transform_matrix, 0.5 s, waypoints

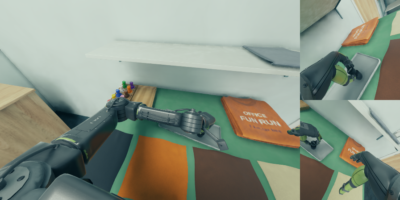R 343 -360 223, 0 0 -100, 100 0 0, 96, tips 15 -12 123, 21 106 124, 4 106 125, -13 107 122, -28 104 102. L 445 -146 68, 20 -15 -97, -78 57 -25, 21, tips 15 -26 125, 24 -61 126, 6 -62 125, -10 -41 57, -22 -41 51. Base. Head 18 42. Camera 100 23 512, 71 23 -67, 31 -95 0
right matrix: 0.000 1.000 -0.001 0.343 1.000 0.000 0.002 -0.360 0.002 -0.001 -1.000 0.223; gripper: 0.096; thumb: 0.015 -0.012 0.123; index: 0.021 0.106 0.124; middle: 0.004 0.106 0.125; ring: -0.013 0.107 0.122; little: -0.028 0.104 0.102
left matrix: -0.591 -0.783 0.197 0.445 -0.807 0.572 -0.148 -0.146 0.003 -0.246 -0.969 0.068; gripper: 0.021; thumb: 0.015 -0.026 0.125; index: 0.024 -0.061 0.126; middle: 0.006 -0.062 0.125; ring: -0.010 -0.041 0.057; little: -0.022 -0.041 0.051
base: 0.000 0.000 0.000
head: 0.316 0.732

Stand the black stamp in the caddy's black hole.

right matrix: 0.000 1.000 -0.001 0.343 1.000 0.000 0.001 -0.360 0.001 -0.001 -1.000 0.223
left matrix: -0.587 -0.785 0.197 0.445 -0.810 0.568 -0.146 -0.144 0.003 -0.245 -0.969 0.084; gripper: 0.006; thumb: 0.016 -0.038 0.121; index: 0.022 -0.054 0.124; middle: 0.006 -0.059 0.124; ring: -0.010 -0.043 0.056; little: -0.021 -0.041 0.052
